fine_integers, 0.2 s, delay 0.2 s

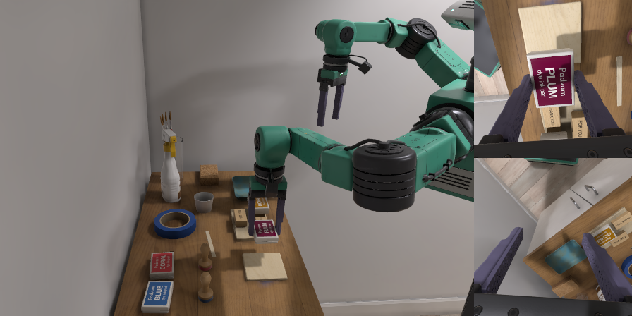R 388 36 285, 0 0 -100, 0 100 0, 80. L 368 349 78, 0 0 -100, 71 71 0, 53. Camera -65 997 600, 58 -71 -40, -77 -64 3
38811,3600,28487,-27,-31408,19,8000,36769,34852,7819,12031,28975,30,5324

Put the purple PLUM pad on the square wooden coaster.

38954,3502,28443,-29,-31419,0,8000,34070,38168,5112,12054,29028,16,4316
